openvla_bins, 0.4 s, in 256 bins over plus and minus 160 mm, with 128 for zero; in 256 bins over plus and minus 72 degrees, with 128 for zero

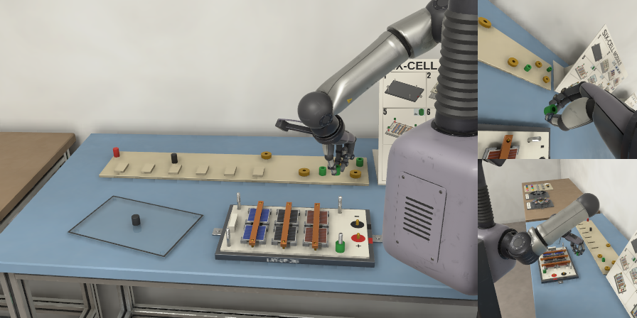R 211 18 1247, 7 88 48, 64 -41 65, 10, tips 11 27 104, 20 52 105, 5 49 105, -9 36 48. Base. Camera 694, -5 -89 -45

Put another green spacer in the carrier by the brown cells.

129 145 123 128 128 128 0 128 128 128 128 128 128 128 128 128 128 128 128 128 128 128
